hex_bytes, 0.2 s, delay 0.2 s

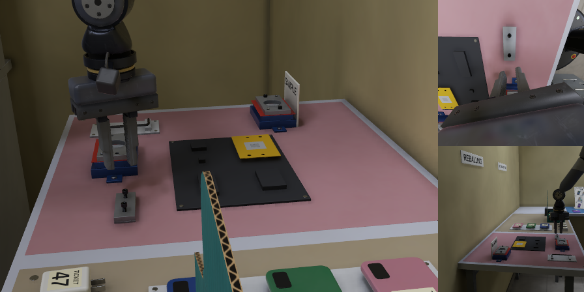R -148 310 731, 0 100 1, -91 1 -42, 22. Camera 368, -1 37 93, 100 2 0

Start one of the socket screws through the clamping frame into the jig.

82680785E8088037F1CBD
